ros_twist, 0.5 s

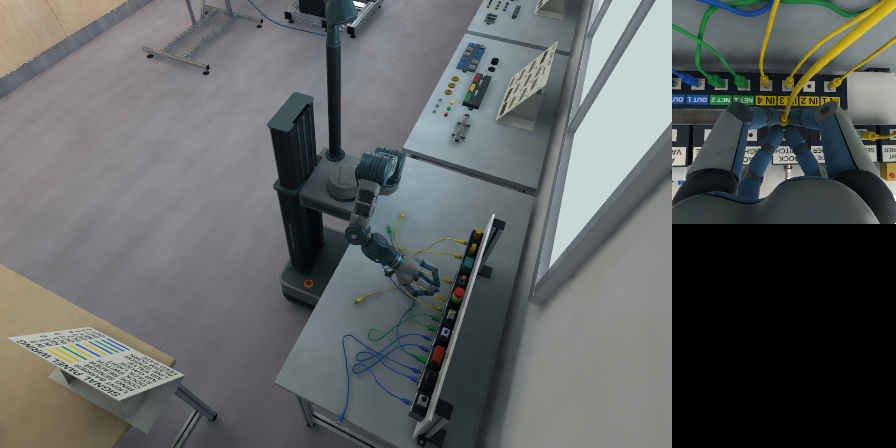R 530 -306 135, 87 3 -50, 33 72 61, 14, tips 0 -20 157, 20 0 156, 0 13 153, -13 0 153. Base. Camera 497 -1027 1385, -25 54 -81, 91 41 -1

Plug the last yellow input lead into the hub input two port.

twist: {linear: {x: 0.027, y: 0.086, z: -0.107}, angular: {x: 0.01, y: 0.24, z: 0.05}}
gripper: {position: 0.000}
thumb: {thumb_x: 0.000, thumb_y: 0.000, thumb_z: 0.000}
index: {index_x: 0.000, index_y: 0.000, index_z: 0.000}
middle: {middle_x: 0.000, middle_y: 0.000, middle_z: 0.000}
ring: {ring_x: 0.000, ring_y: 0.000, ring_z: 0.000}
cmd_vel: {linear: {x: 0.000, y: 0.000}, angular: {z: 0.000}}
